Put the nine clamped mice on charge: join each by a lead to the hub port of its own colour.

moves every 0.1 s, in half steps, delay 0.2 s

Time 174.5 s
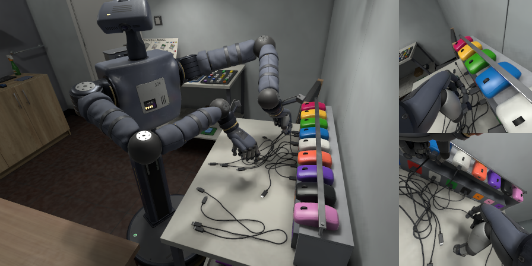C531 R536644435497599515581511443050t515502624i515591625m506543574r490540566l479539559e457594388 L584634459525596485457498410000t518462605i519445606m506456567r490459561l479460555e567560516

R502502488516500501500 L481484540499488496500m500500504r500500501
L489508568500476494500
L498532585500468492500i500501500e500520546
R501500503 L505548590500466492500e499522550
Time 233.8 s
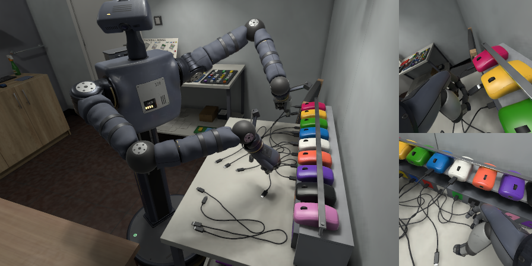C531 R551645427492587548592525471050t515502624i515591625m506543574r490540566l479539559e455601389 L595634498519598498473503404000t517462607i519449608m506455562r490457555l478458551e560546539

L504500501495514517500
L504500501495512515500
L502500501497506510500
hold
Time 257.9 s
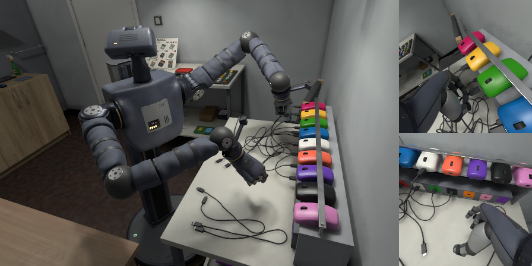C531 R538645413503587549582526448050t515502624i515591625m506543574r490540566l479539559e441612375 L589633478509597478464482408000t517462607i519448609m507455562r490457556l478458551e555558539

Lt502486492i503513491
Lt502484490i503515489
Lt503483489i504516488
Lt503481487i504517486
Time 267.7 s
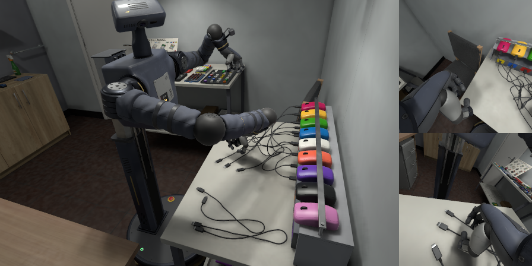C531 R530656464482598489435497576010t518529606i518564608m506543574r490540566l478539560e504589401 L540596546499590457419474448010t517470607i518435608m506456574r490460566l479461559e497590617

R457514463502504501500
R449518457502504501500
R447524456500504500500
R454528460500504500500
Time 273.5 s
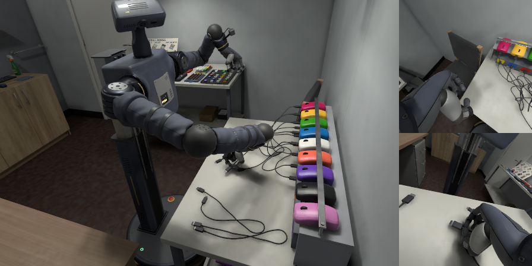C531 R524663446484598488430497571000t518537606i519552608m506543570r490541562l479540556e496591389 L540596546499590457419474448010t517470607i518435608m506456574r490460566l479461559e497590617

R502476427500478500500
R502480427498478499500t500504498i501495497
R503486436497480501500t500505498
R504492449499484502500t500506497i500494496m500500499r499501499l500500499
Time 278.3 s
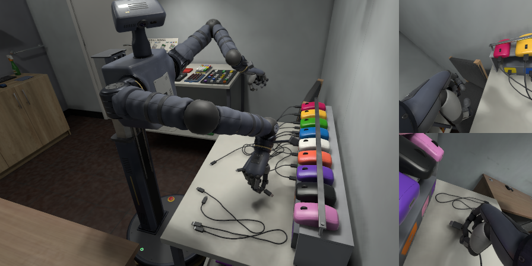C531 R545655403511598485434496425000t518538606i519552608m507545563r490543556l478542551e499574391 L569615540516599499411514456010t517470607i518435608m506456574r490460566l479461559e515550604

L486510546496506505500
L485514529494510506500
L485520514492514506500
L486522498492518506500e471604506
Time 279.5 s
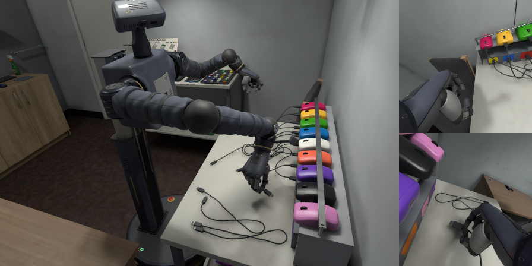C531 R545655403511598485434496425000t518538606i519552608m507545563r490543556l478542551e499574391 L562623544504598481401502487010t517470607i518435608m506456574r490460566l479461559e495610611

L497496463495516496500e512536468
L499496470497512497500e510526476
L498496480497508497500e505516483
L499498491e502510492
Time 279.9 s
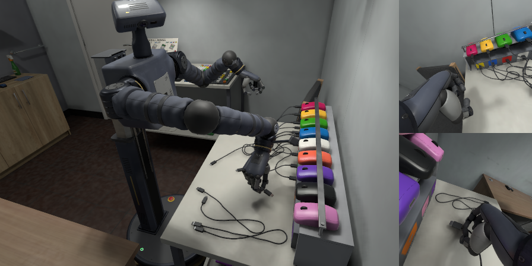C531 R545655403511598485434496425000t518538606i519552608m507545563r490543556l478542551e499573391 L561622534504597476400505502010t517470607i518435608m506456574r490460566l479461559e498621604

hold
hold
hold
hold
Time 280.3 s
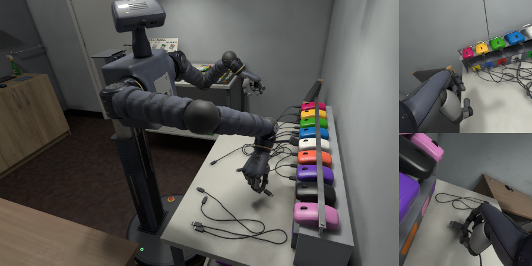C531 R545655403511598485434496425000t518538606i519552608m507545563r490543556l478542551e499574391 L561622531505597474400506506010t517470607i518435608m506456574r490460566l479461559e499623601

R508504502500492500500 L492500479502496501500
R519508506500484500500 L481500454503492503500
R532514510502474501500 L472500430503488503500e567484467
R540518513503468499500 L466502416505484504500e587478450
R536512507501476498500 L462504413505482504500e592484428
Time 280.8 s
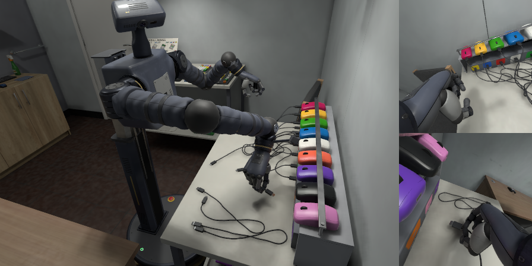C531 R547656404511598486439496421000t518538606i519552608m507545563r490543556l478542551e500574392 L559622527504597476400505503010t517470607i518435608m506456574r490460566l479461559e504623599

R528506498500488500500 L461506417505482504500e588486414
R520502496500494500500 L461508423505484504500e585458428
L464514434504488501500e580422452
R502500501 L465518443503488503500e576398457
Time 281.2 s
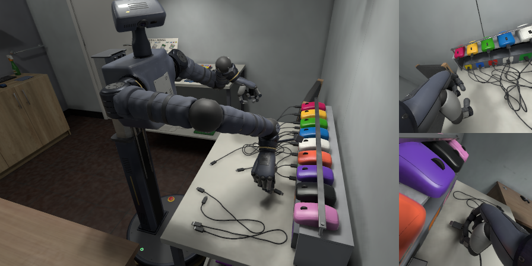C531 R555659405514598489453497412000t518538606i519551608m507545563r490543556l478542551e502575395 L552623509505598480401503490010t517470607i518435608m506456574r490460566l479461559e522619585

L464522447503488505500e570396444
L457532443503484503500e566398418
L447544435505482504500e557406384
L439552433505480504500e542426360
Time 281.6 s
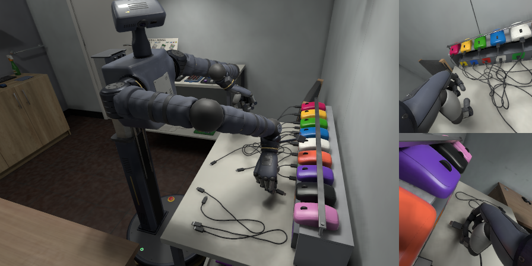C531 R556659405514598489454497411000t518538606i519551608m507545563r490543556l478542551e502575396 L544626496506598483402502480010t517470607i518435608m506456574r490460566l479461559e539600573

L434560435506480502500e522458350
L434564442506480502500e506476355
L438562445505482504500e490486365
L449550455503486503500e484488392
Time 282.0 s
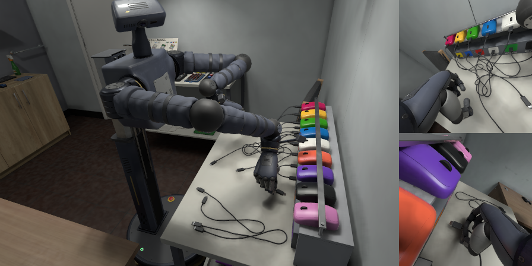C531 R556659405514598489454497411000t518538606i519551608m507545563r490543556l478542551e502575396 L532638481507599488406503466010t517470607i518435608m506456574r490460566l479461559e549584544

L461538465502490501500e482496419
L477522480502492501500e488496452
L490508493
L498500499499500502500
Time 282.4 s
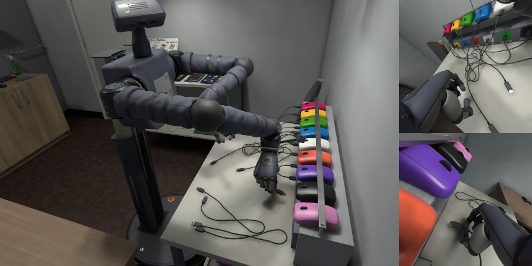C531 R556659405514598489454497411000t518538606i519551608m507545563r490543556l478542551e503575396 L521649472508599492410503456010t517470607i518435608m506456574r490460566l479461559e546582520

hold
hold
R503500499497496497500 L503510503495500490500e497498491
R509498499494494492500 L508522509489500476500e495490477
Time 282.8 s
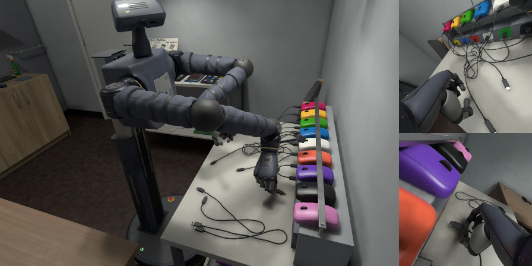C531 R556659405514598489454497411000t518538606i519551608m507545563r490543556l478542551e503575396 L519650471507599492411503455010t517470607i518435608m506456574r490460566l479461559e545582517

R511498497493494487500 L508528513485498468500e489490463
R511498497492494487500 L508530515485498468500e485500460
R512500495491492489500 L505522510488500477500
R514498496491492489500
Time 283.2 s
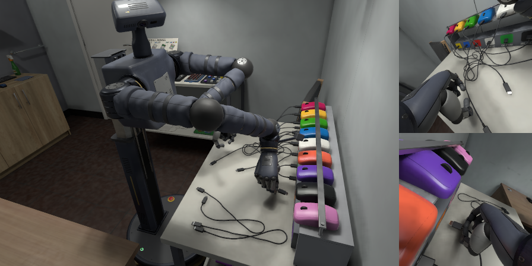C531 R558659405520597486457496410000t518538606i519551608m507545563r490543556l478542551e502575396 L521654472521597485412512454010t517470607i518435608m506456574r490460566l479461559e544580513

R513500498492494487500e499508496
R511500497492494487500e496512492
R508500496494494492500e497510495 Le498502499
hold
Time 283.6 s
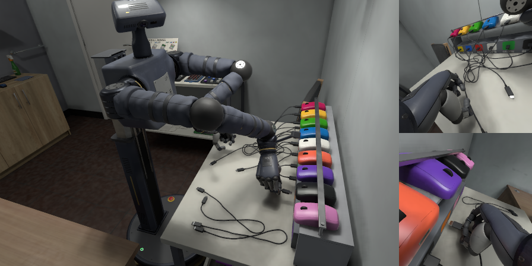C531 R561659404529594481461494408000t518538606i519551608m507545563r490543556l478542551e503575396 L522657473531593480414519453010t517470607i518435608m506456574r490460566l479461559e542582509

hold
hold
R502498501500502500500
R503498499
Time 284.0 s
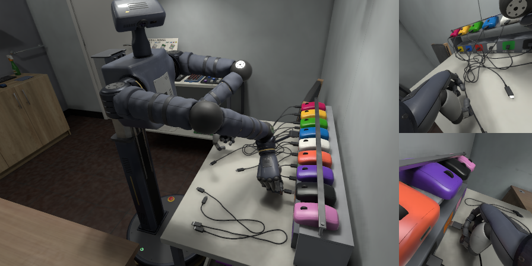C531 R562659403533592480463493407000t518538606i519551608m507545563r490543556l478542551e502577395 L522657473531593480414519453010t517470607i518435608m506456574r490460566l479461559e542582509

R503500497
R503502497
R503502499498500499500
R502500501
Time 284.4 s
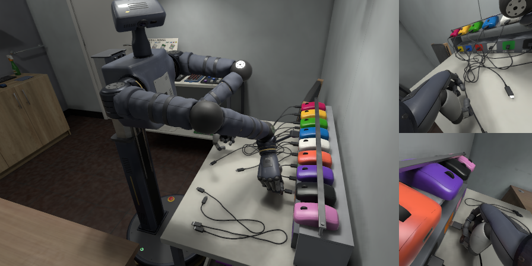C531 R563658403533592479462493408000t518538606i519551608m507545563r490543556l478542551e502577396 L522657473531593480414519453010t517470607i518435608m506456574r490460566l479461559e542582510

R504498499
hold
R507500498
R507500498
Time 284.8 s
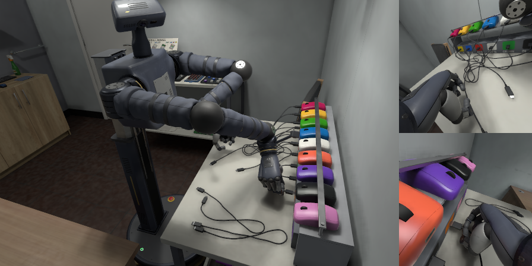C531 R564659402533592479462492408000t518538606i519551608m507545563r490543556l478542551e503577396 L522657473531593480414519453010t517470607i518435608m506456574r490460566l479461559e542582510

R505500497t501511494i502490493
R505500497t502512493i503488492
Rt502514492i503487491
Rt502516490i503485489
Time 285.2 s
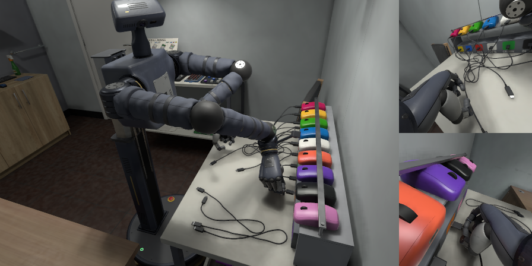C531 R564659402533592479462492408000t517538606i519552608m507545563r490543556l478542551e503577397 L522656473531593480414519453010t517470607i518435608m506456574r490460566l479461559e542582510

Rt503517489i504484488
Rt503518488i504483487
hold
hold
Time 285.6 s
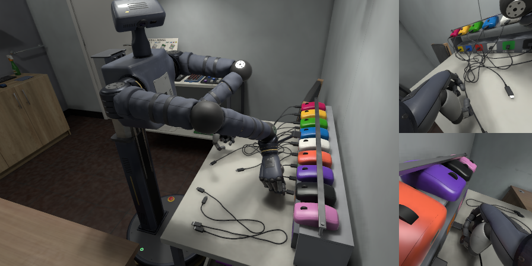C531 R564659402533592479462492408000t517538606i519552608m507545563r490543556l478542551e503577397 L522657473531593480414519453010t517470607i518435608m506456574r490460566l479461559e542582510

hold
R503502497
hold
R505502497
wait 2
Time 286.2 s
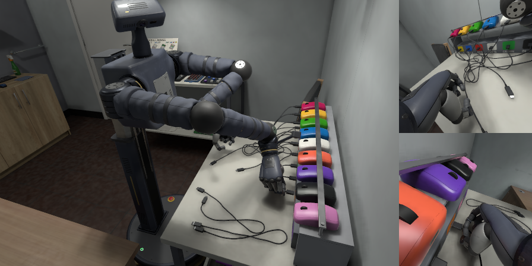C531 R564659402533592479462492408000t517538606i519552608m507545563r490543556l478542551e503577397 L522656473531593480414519453010t517470607i518435608m506456574r490460566l479461559e542582510

R506504495
R508504494e495512494
R511504493e495518494
R511504491e499518497
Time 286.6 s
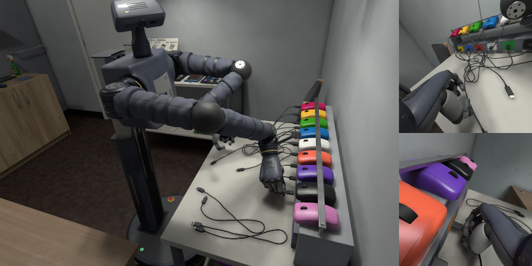C531 R564659402533592479463492408000t517538606i519552608m507545563r490543556l478542551e503578397 L522656473531593480414519453010t517470607i518435608m506456574r490460566l479461559e542582510

R511502493
R510500495
R513500493
hold
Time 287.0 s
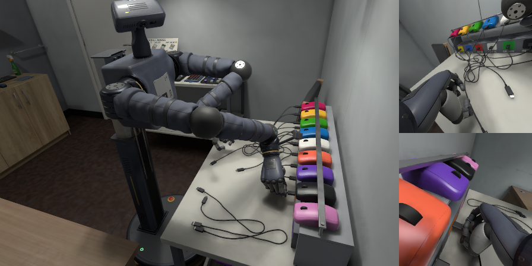C531 R565660401533592479463492408000t517538606i519552608m507545563r490543556l478542551e502581396 L522656473531593480414519453010t517470607i518435608m506456574r490460566l479461559e542582510

hold
hold
hold
hold
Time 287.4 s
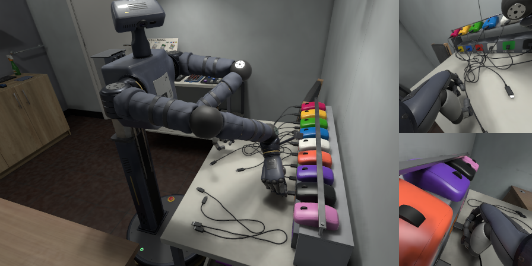C531 R566660401533592479463492408000t515538606i519552608m507545563r490543556l478542551e502581396 L522656473531593480414519453010t517470607i518435608m506456574r490460566l479461559e542582510

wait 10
R503500497t504516490i503485489
R500500500t503508495i501495494m500500502r500499502l501498502
R500500500t502496500i499508498m500499508r500498507l501499504
R497498501t502491500i498513499m500499509r500498506l501498508
R481486507t502489502i498514501r500499507
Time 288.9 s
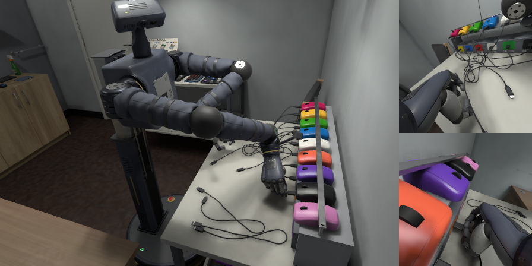C531 R566660401533592479463492408000t516538606i519552608m507545563r490542556l478541551e502580396 L522657473531593480414519453010t517470607i518435608m506456574r490460566l479461559e542582510

R462478513502496501500i499508501m500499504
R441474515501476503500t500497500m500500502r500500502
R424476514503452505500m500500502r500500502l500500501
R420486508502436507500i500499500r500500501
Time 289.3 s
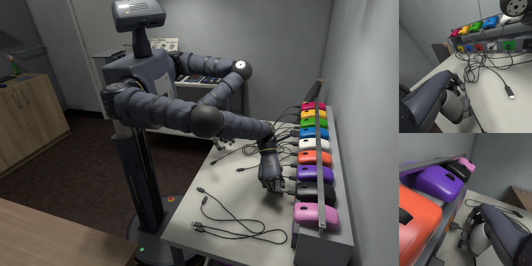C531 R562657403533592479464492407011t518529607i517566608m507544573r490540565l479539559e501578393 L523657473531593480414519453010t517470607i518435608m506456574r490460566l479461559e542582510

R425496506501426509500
R431502506501420511500
R433504506500420513500e409494423
R435504507499420510500e386524416
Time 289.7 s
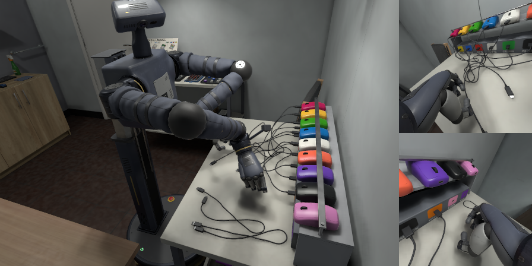C531 R546654405535594496508493401011t518528606i517566607m507544574r490540566l478539560e489569378 L522657473531593480414519453010t517470607i518435608m506456574r490460566l479461559e542582510

R436504505498420508500e366546420
R436502503496420507500e355548434
R438502504494420506500e352540449 Le500500500
R439502506494420505500e358536470
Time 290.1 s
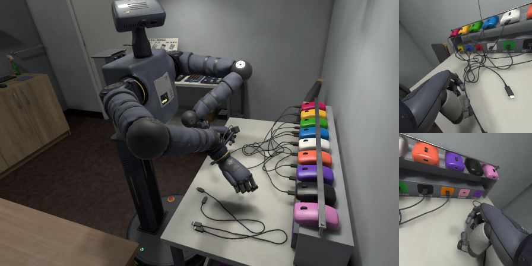C531 R531655408524596513564495423011t518528606i517565607m507544574r490540566l478539560e465572361 L522657473531593480414519453010t517470607i518435608m506456574r490460566l479461559e542582510

R439502506492420504500e373520483
R440504504492424504500e397504493
R442504505492426504500e423492499
R448504507493430502500
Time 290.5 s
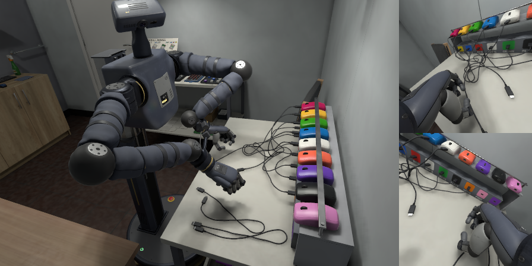C531 R517655409510598518596495473011t518528606i517565607m507544574r490540566l478539560e436579353 L522657473531593480414519453010t517470607i518435608m506456574r490460566l479461559e542582510

R454502506494436500500
R461502504496448499500
R474500502496464499500
R482502503496474499500e497488501 Le500502500
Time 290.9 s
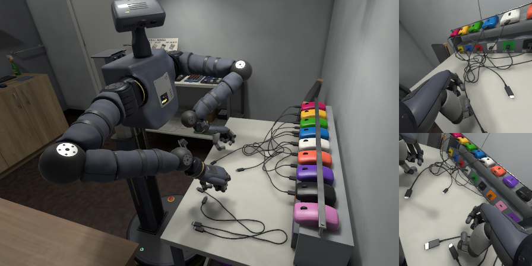C531 R505656410500599515597496525011t518528606i517565607m507544574r490540566l478539560e422577353 L522657473531593480414519453010t517470607i518435608m506456574r490460566l479461559e542582510

R484502505497478501500e513472500 Le500502500
R491500503497486501500e513472498
hold
R498502499
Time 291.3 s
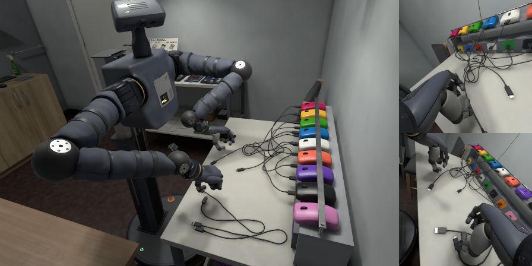C531 R500656411498599513589496546011t518528606i517565607m507544574r490540566l478539560e421573354 L522657473531593480414519453010t517470607i518435608m506456574r490460566l479461559e542582510

hold
hold
hold
R494508511
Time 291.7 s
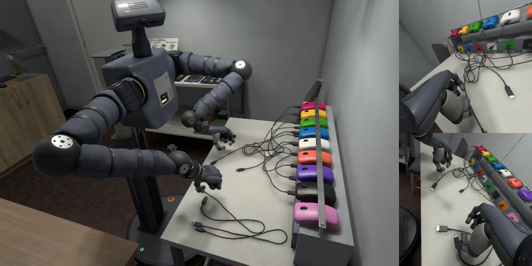C531 R499656411497599512588497548011t518528606i517565607m507544574r490540566l478539560e421572354 L522657473531593480414519453010t517470607i518435608m506456574r490460566l479461559e542582510

R487520521e505514497
R485530527e509522499 Le498502499
R486536525e514522496
R491536516503498499500e515522498 Le501502503
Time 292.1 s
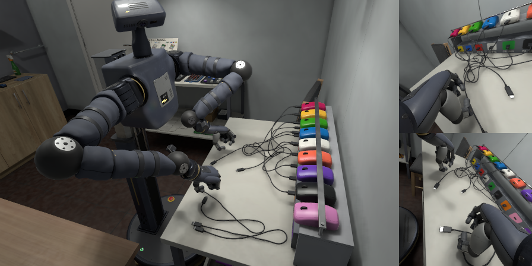C531 R498659414497599512588497548011t518528606i517565607m507544574r490540566l478539560e422573353 L522657473531593480414519453010t517470607i518435608m506456574r490460566l479461559e542582510

R498532508e509522499 Le499502502
R499526502500500500500
R500520500
R500518500
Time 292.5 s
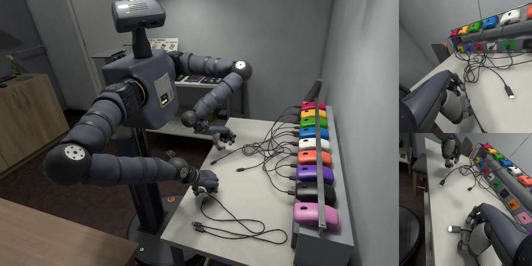C531 R496666417497599513587496549011t518528606i517565607m507544574r490540566l478539560e425578353 L522656473531593480414519453010t517470607i518435608m506456574r490460566l479461559e542582510

R500518500
hold
hold
hold
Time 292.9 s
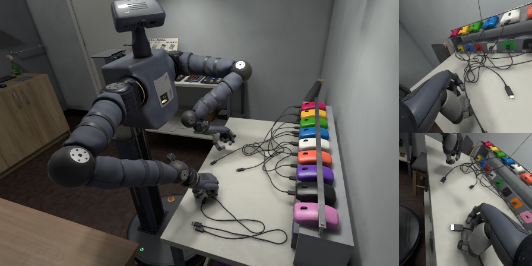C531 R496669417497599512587496548010t517529605i517565607m507544574r490540566l478539560e427580353 L522656473531593480414519453010t517470607i518435608m506456574r490460566l479461559e542582510

Rt500499502
Rt500501503i500498501
Rt500503502i500496501
R499510497i500495500
Rt500504501i500495500
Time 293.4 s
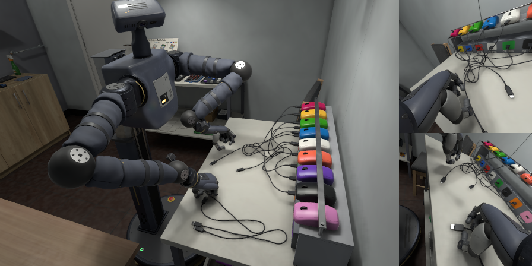C531 R496669417497599512587496548010t517529605i518564608m507544574r490540566l478539560e427580353 L522657473531593480414519453010t517470607i518435608m506456574r490460566l479461559e542582510

Ri500495500
Ri500495500
Rt500502501i500495500
Rt500503502i500496501
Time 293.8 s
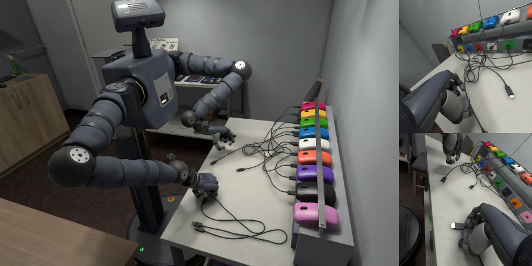C531 R496669417497599512587496548003t517533605i518558607m507544574r490540566l478539560e427580353 L522657473531593480414519453010t517470607i518435608m506456574r490460566l479461559e542582510

Ri500496501
Rt500503502i500496501
R499510497t500503501i501496500
Rt500503501i501496500
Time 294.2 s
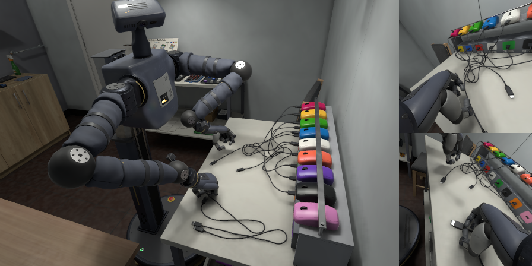C531 R496669417498599512587496548000t517536605i519553608m507544574r490540566l478539560e427580353 L522656473531593480414519453010t517470607i518435608m506456574r490460566l479461559e542582510

Rt501503499i501496498m500500499l501500499
Rm500500498r500500498l501500498
Rt500503499m500500497
Rr500500498
hold
hold
Rm500500499r500501499l500501499
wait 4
